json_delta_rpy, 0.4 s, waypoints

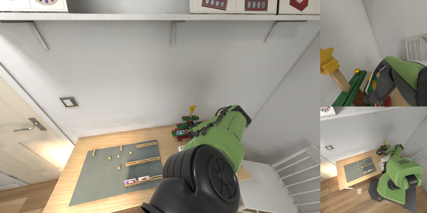R 126 -743 223, 47 -66 -59, -80 -60 4, 44, tips 15 6 125, 15 86 125, 6 45 63, -10 44 56. Base. Head -60 39. Camera 92 -75 880, 39 -68 -63, -87 -49 0

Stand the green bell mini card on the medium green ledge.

{"arm": {"position": {"x": 9.2, "y": -11.0, "z": -5.9}, "rotation": {"roll": 0.1, "pitch": 0.0, "yaw": -0.1}, "grip": 0.30, "thumb": {"thumb_x": 0.4, "thumb_y": 14.3, "thumb_z": -0.2}, "index": {"index_x": 1.7, "index_y": -13.3, "index_z": 0.0}, "middle": {"middle_x": 0.0, "middle_y": -0.9, "middle_z": -0.1}, "ring": {"ring_x": 0.0, "ring_y": 0.1, "ring_z": 0.0}}, "head": {"pan": 0.1, "tilt": 0.0}}
